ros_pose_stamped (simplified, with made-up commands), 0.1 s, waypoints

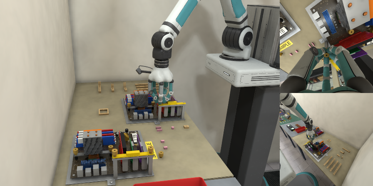R 494 182 907, 0 0 -100, -99 -11 0, 14, tips 0 -13 148, 13 -4 147, 9 13 148, -10 14 147, -14 -4 148. Base. Camera 761 1122 1332, -17 -91 -38, -98 18 1
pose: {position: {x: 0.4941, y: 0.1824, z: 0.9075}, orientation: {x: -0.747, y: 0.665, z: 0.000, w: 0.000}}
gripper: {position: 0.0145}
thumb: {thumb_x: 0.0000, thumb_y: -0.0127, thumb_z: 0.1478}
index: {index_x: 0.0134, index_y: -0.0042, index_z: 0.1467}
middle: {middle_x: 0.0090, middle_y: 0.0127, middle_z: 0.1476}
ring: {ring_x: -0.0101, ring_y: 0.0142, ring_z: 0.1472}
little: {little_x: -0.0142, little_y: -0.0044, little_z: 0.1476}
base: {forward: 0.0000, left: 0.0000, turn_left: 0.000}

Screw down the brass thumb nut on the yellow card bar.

pose: {position: {x: 0.4938, y: 0.1824, z: 0.9069}, orientation: {x: -0.746, y: 0.666, z: 0.000, w: 0.000}}
gripper: {position: 0.0000}
thumb: {thumb_x: 0.0000, thumb_y: 0.0011, thumb_z: 0.1401}
index: {index_x: -0.0019, index_y: 0.0002, index_z: 0.1376}
middle: {middle_x: -0.0016, middle_y: -0.0026, middle_z: 0.1373}
ring: {ring_x: -0.0006, ring_y: 0.0006, ring_z: 0.1384}
little: {little_x: 0.0042, little_y: 0.0010, little_z: 0.1373}
base: {forward: 0.0001, left: 0.0002, turn_left: 0.000}
